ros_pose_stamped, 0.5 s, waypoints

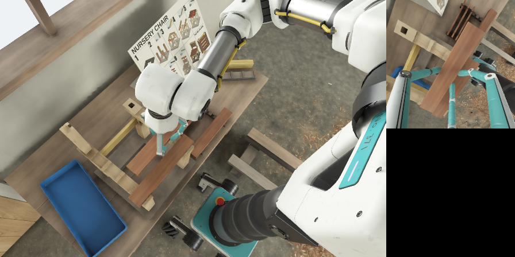R 366 10 250, 0 0 -100, -100 0 0, 44, tips 0 -36 199, 19 16 197, -19 16 198. Base. Camera 176 205 966, 18 -36 -92, -79 -60 8
pose: {position: {x: 0.3657, y: 0.0099, z: 0.2499}, orientation: {x: 0.707, y: -0.707, z: 0.001, w: 0.002}}
gripper: {position: 0.0443}
thumb: {thumb_x: 0.0000, thumb_y: -0.0355, thumb_z: 0.1994}
index: {index_x: 0.0190, index_y: 0.0164, index_z: 0.1974}
middle: {middle_x: -0.0190, middle_y: 0.0164, middle_z: 0.1976}
base: {forward: 0.0000, left: 0.0000, turn_left: 0.000}

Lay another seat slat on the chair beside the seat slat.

pose: {position: {x: 0.3612, y: 0.0733, z: 0.2246}, orientation: {x: 0.707, y: -0.707, z: 0.001, w: -0.001}}
gripper: {position: 0.0292}
thumb: {thumb_x: 0.0000, thumb_y: -0.0215, thumb_z: 0.1973}
index: {index_x: 0.0149, index_y: 0.0083, index_z: 0.1954}
middle: {middle_x: -0.0149, middle_y: 0.0083, middle_z: 0.1956}
